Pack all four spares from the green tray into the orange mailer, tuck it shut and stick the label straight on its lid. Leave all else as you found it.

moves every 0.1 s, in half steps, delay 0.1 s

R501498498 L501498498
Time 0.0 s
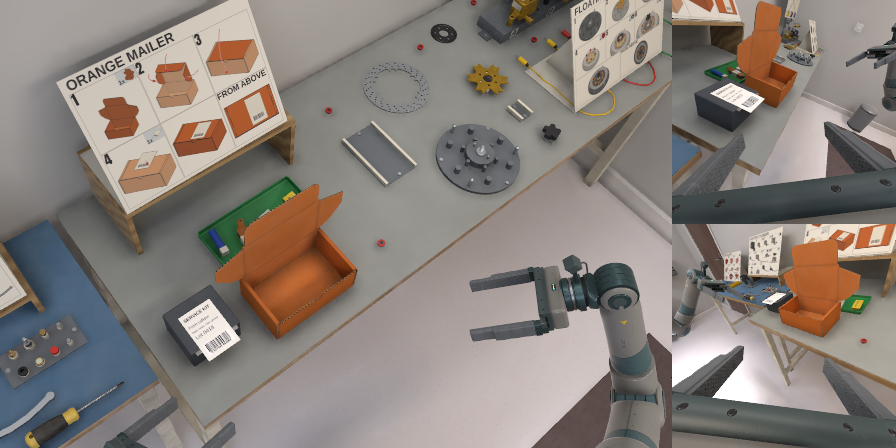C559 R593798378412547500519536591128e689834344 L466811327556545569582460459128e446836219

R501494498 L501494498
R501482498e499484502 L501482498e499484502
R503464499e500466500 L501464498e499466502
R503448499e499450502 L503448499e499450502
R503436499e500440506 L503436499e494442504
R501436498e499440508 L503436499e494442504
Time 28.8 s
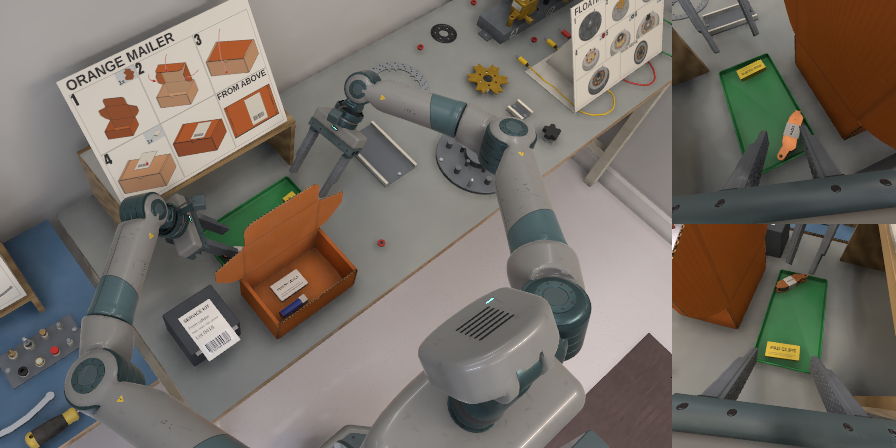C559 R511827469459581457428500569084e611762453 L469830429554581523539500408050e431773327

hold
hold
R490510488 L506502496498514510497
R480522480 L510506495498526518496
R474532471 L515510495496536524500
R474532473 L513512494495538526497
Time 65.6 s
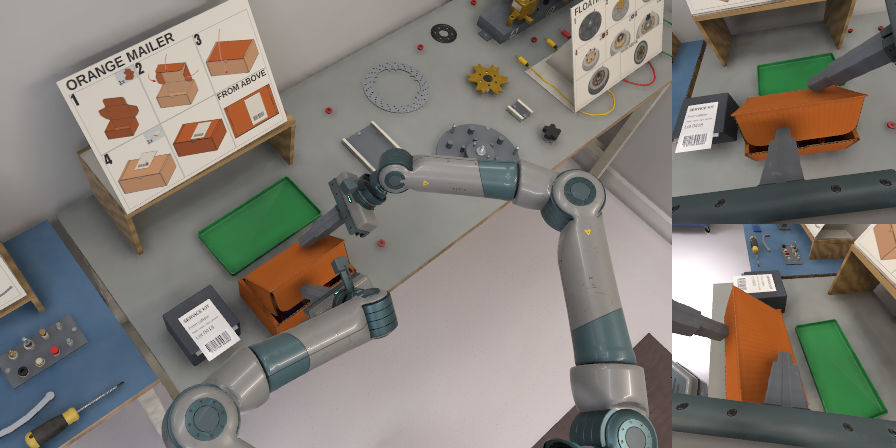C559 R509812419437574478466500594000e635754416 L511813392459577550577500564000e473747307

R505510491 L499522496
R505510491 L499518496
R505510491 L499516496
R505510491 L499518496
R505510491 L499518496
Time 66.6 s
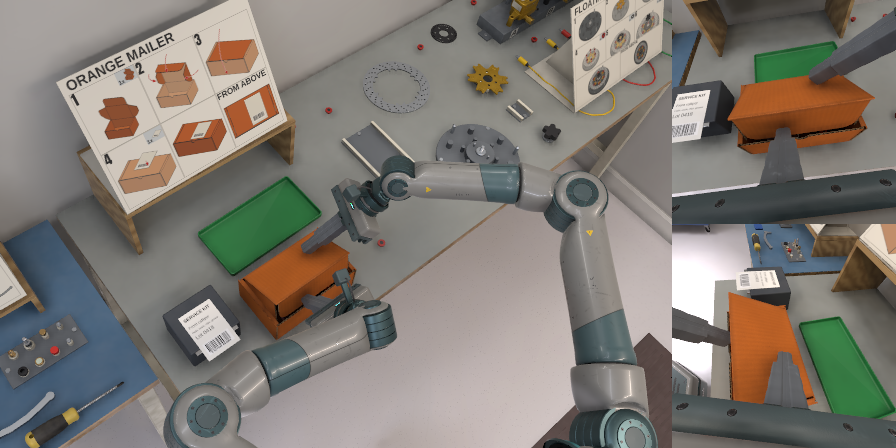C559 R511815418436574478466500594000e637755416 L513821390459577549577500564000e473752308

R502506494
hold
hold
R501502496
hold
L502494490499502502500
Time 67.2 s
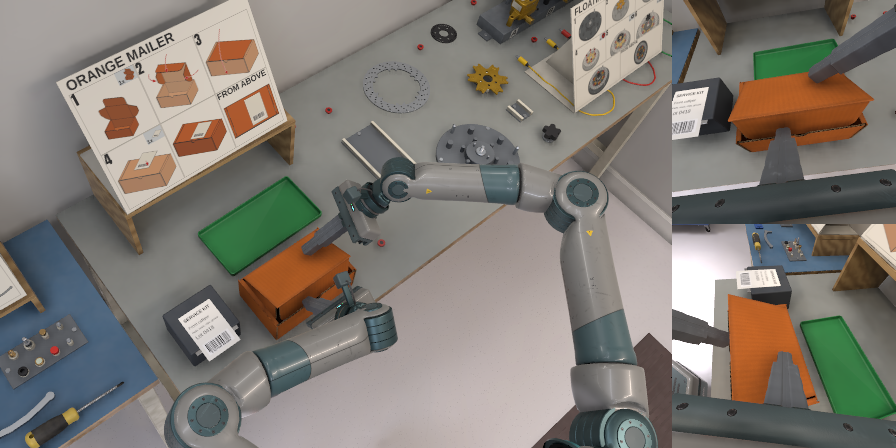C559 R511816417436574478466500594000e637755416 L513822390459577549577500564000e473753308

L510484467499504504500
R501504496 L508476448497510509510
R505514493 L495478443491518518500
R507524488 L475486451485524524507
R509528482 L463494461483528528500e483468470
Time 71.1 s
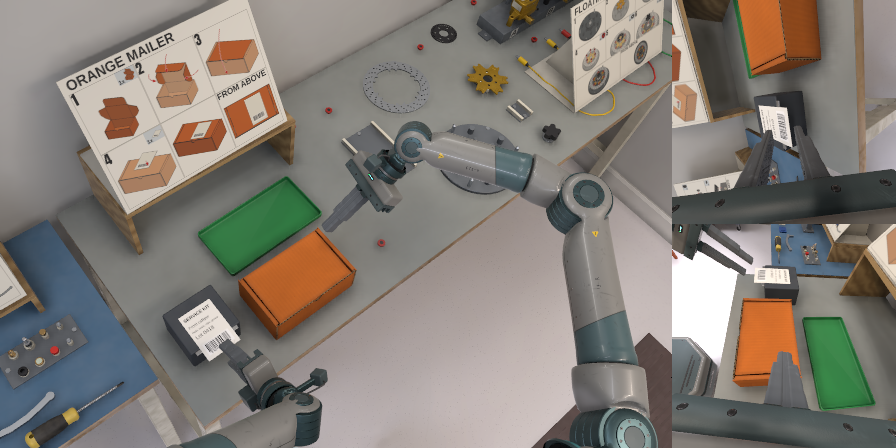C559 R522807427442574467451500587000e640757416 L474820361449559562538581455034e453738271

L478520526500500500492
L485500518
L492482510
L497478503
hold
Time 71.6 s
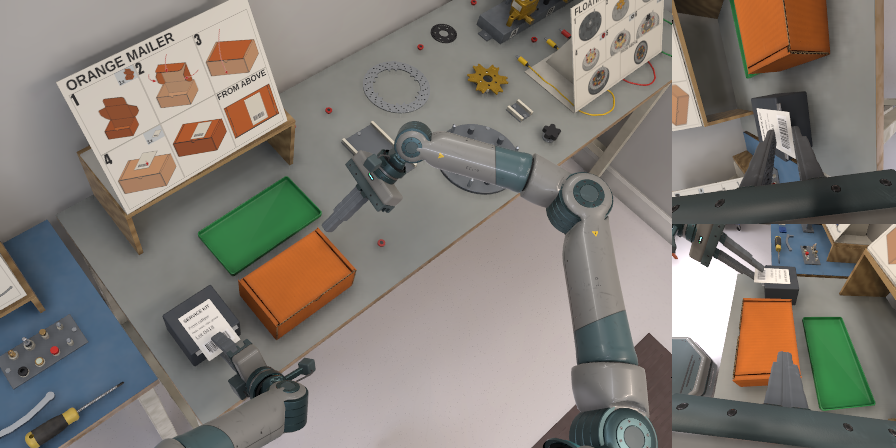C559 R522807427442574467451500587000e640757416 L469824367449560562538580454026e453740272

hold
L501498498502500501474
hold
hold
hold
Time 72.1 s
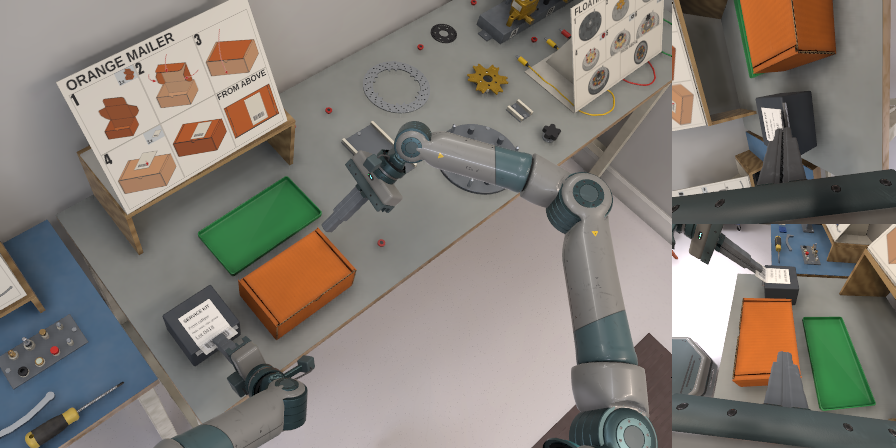C559 R522807427442574467451500587000e640757416 L469822368449559563537581455000e453739272

L501496498
L497482501
L496466505
L492450510e509466488
L489440513e510460484
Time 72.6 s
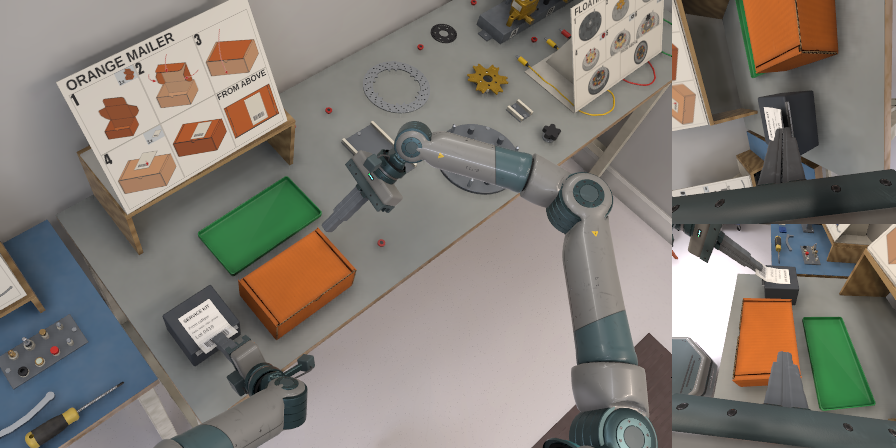C559 R522807427442574467451500587000e640757416 L469820368449559563537581454000e453738271

L490428511e513454481
L497420509e516450480
L520418509e525446496
L547426517e535448521
L573448539e546458560
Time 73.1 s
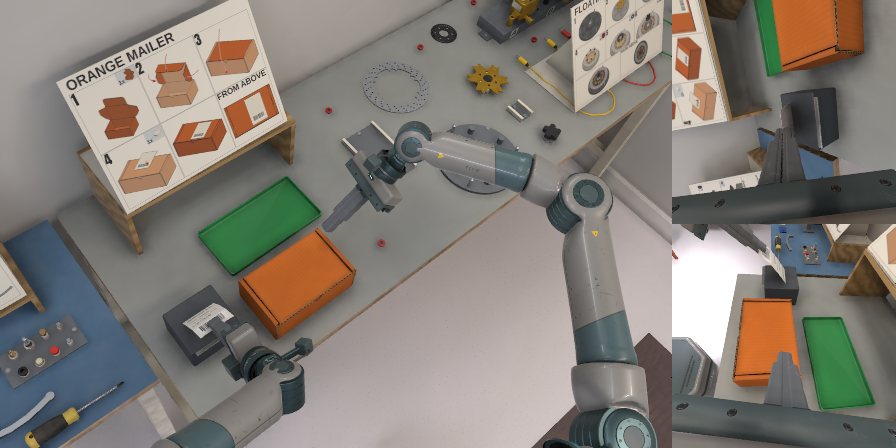C559 R522807427442574467451500587000e640757416 L468805371449559563537581455000e457727267

L588472562e556474591
L593490577e564488611
L596496580e568496612
L596494580e572500607
L595496577e574504601
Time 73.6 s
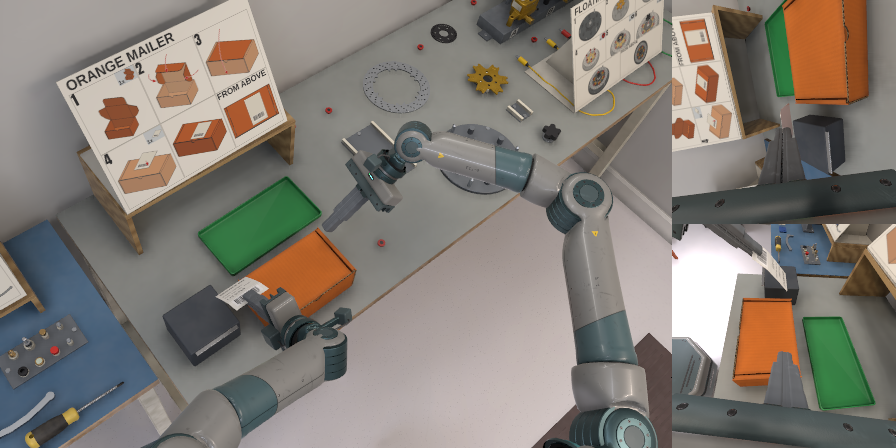C559 R522807427442574467451500587000e640757416 L486798384449559563537581455000e469721285

L595494577e578506597
L593498577500500500500e578510590
L588508573e575520585
L577518564e567528578
L551518542
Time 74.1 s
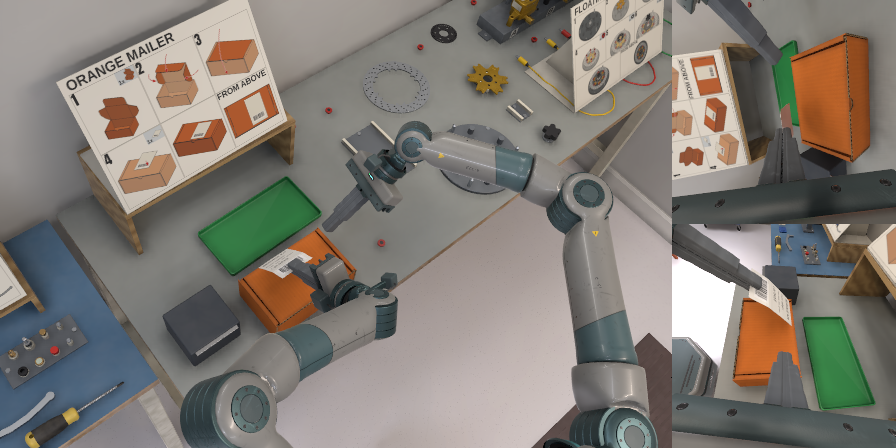C559 R522807427442574467451500587000e640757416 L506798401448559562538581454000e486721305

L525508518
hold
hold
hold
L499518504
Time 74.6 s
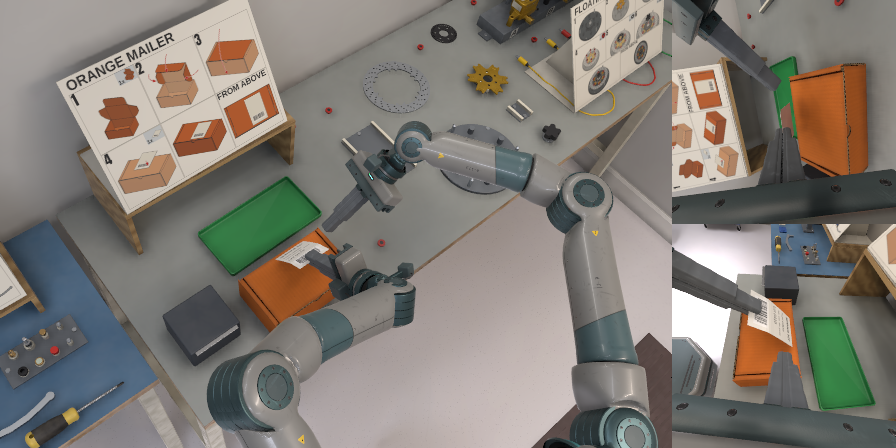C559 R522807427442574467451500587000e640757416 L513801406448559562537581454000e492724311

L500536506
L504546499500498500500
R498500495 L512540490
R480508484 L516534480
R460518470 L516534478
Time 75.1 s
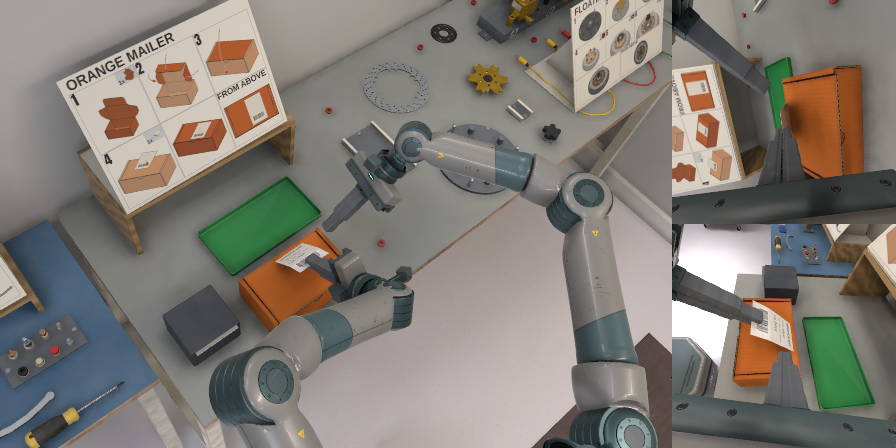C559 R522807427442574467451500587000e640757416 L514808407448559562538581455000e493728314

R442526462 L512534479
R436528460 L511538483
R436528460 L509540486
R442530462 L508538490e507524515
R452532468 L505526493
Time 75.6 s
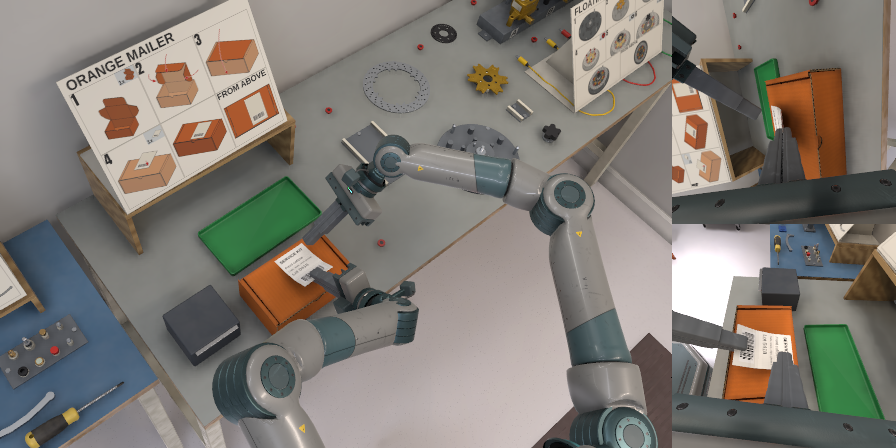C559 R510813420442574467450500587000e631759416 L517816403448559562538581455000e493733317

R465534474e461512496
R480536484
R490534492 L501498496500500500514
R499524497
R501512498
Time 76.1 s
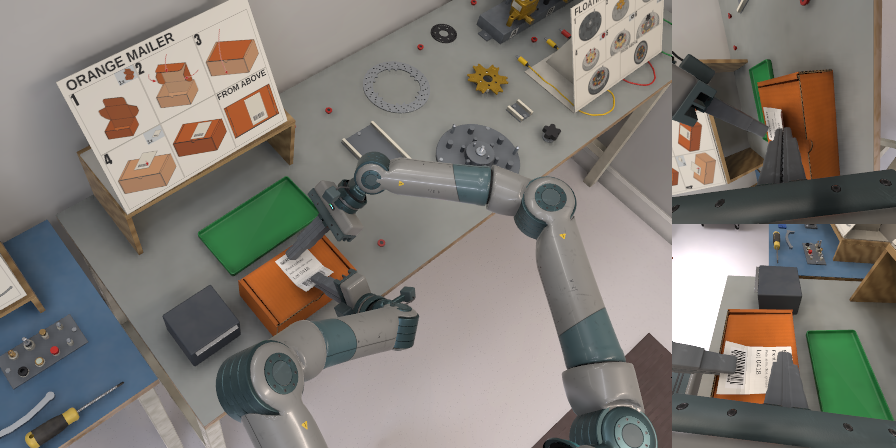C559 R503821416442574467450500587000e624761416 L517820403448559562538581455014e494735318

hold
L499494496
L510482484
L517464470501500498512
L511446457502496490500
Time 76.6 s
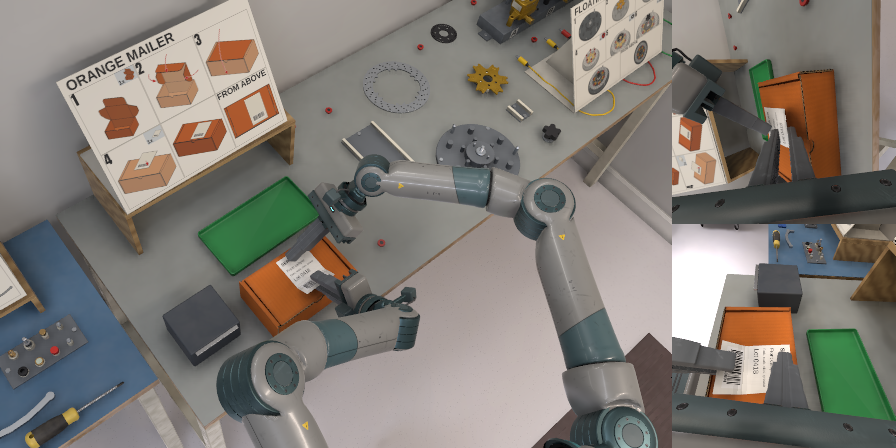C559 R503822416441574467451500587000e624762416 L518819402448559562538581455014e494734318

R501502496 L494436451503492480515
R506494489 L478432449505488470500
R514486480 L469434450505486463514
R528484463 L467432452505484463500e428474416
R537488456 L467432452505484463515e432476413
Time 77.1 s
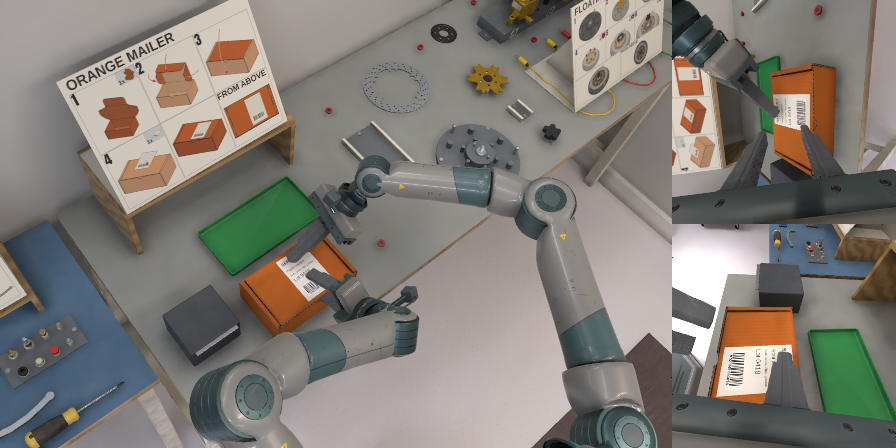C559 R504821415442574467451500587000e625762416 L516806392454565560552575459055e485726307

R533506461 L466432453505484463500e434480412
R519514477 L467438456504486465500
R506516489 L475456470503490475500
R502506494
R508490490
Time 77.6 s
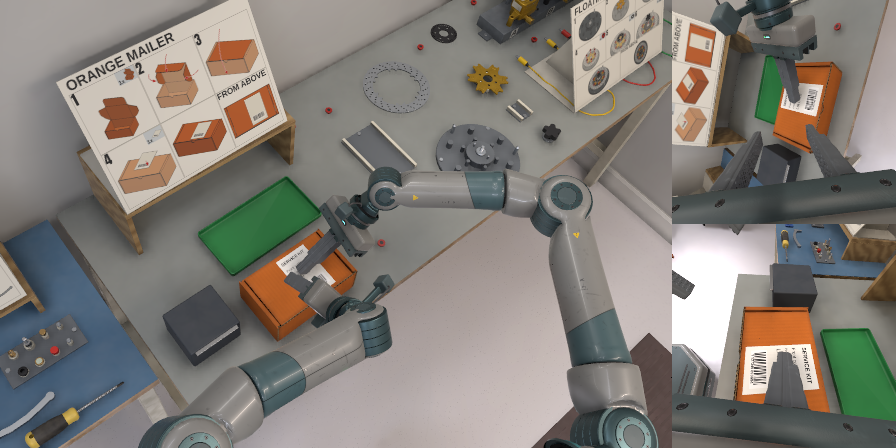C559 R509822408442574467451500587000e632760416 L509793383466574558574559468070e471722289

R518482479
R531482462
R539490451
R533508457
R520516475
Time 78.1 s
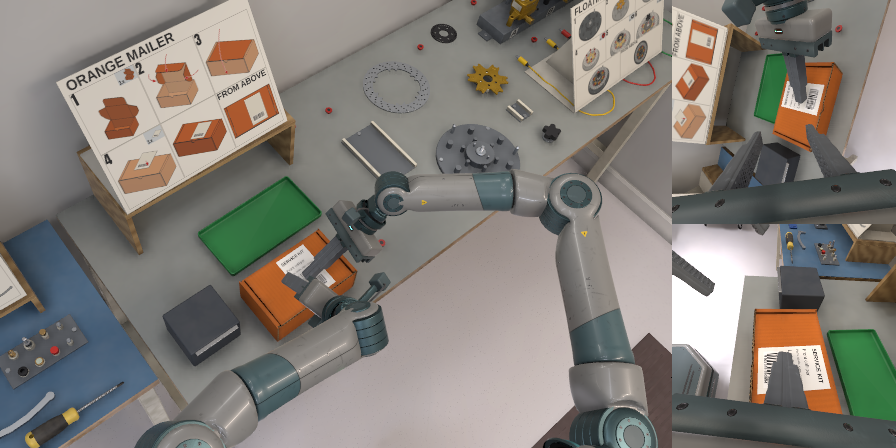C559 R513820403442574467451500587000e637758416 L509792383467574558575558469070e471722288

R506516489
R501504496
R503476499
R509452503500500500523
R533432521
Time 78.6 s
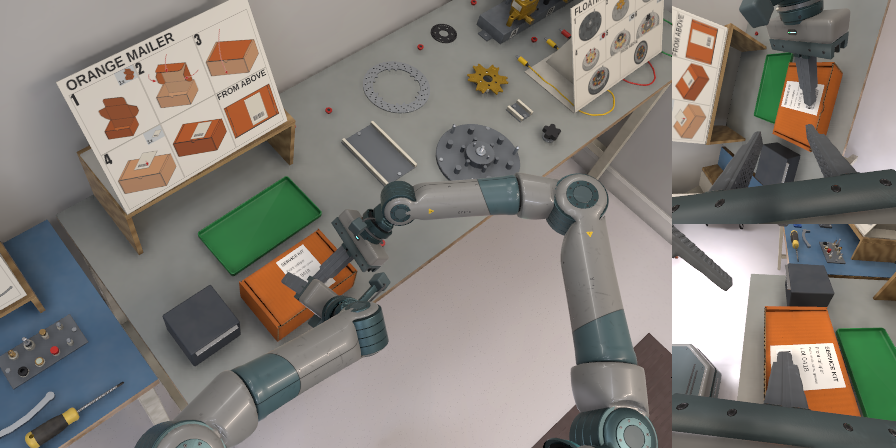C559 R516822400442574467451500587000e639758417 L509792383467574558575558469070e471722288

R560430539500500500531e551476495
R582434556
R590438563500500500523
R594440564
R589444560
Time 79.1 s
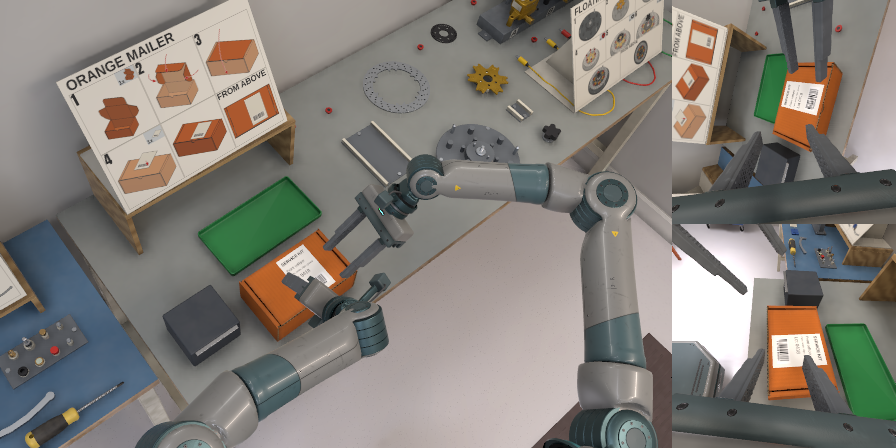C559 R528808409441574467451500587070e652754415 L509792383467574558575558469070e471722288

R562460540 L499498496
hold
hold
hold
R499498497
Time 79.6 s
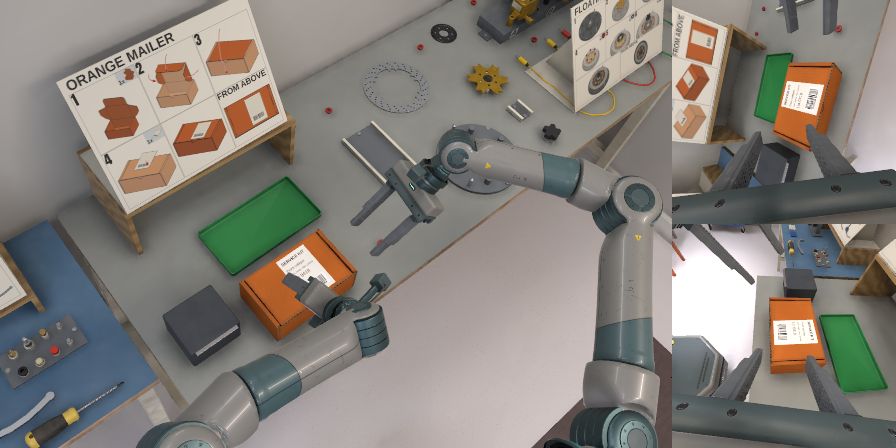C559 R541801418441574467451500587070e661754414 L509792383467574558575558469070e470722288

hold
hold
hold
hold
hold
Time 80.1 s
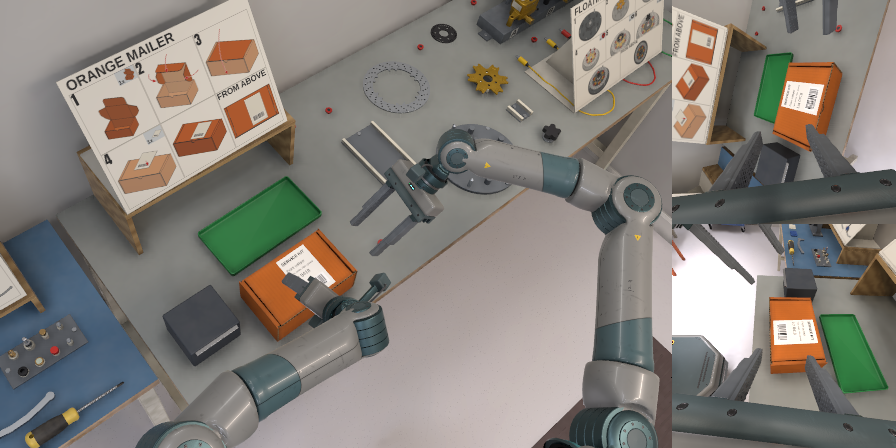C559 R541801418442574467451500587070e661754414 L509792383467574558575558469070e471722288

hold
hold
hold
hold
hold
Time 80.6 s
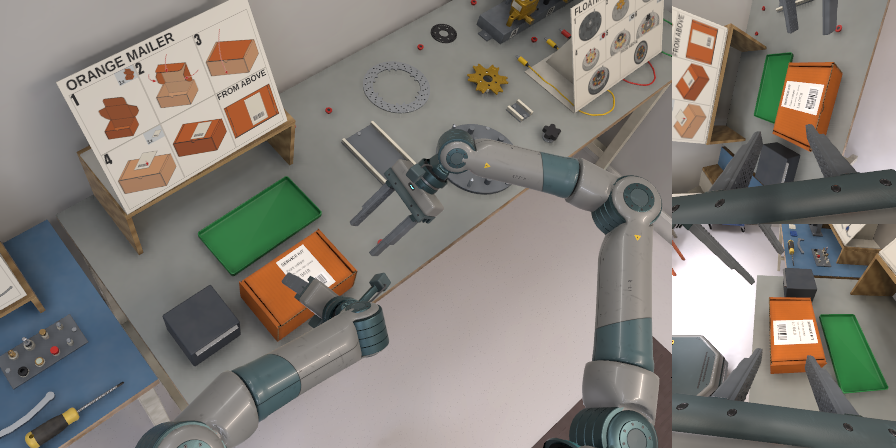C559 R541801418442574467451500587070e661754414 L509792383467574558575558469070e471722288

done
